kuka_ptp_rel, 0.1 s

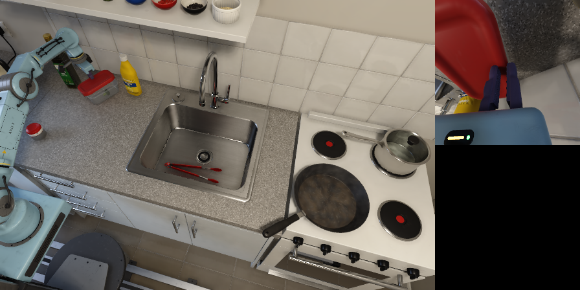R joints -13 67 -21 37 -19 95 6, 762 59 1009, -1 -16 -99, 54 83 -14, 11. Torso joints 589. Base. Camera -79 -763 1918, 54 12 -83, 23 -97 1

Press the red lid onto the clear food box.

PTP_REL {A1 -0.03, A2 -0.04, A3 0.14, A4 0.88, A5 0.36, A6 -1.10, A7 0.40}
GRIP(0.0)
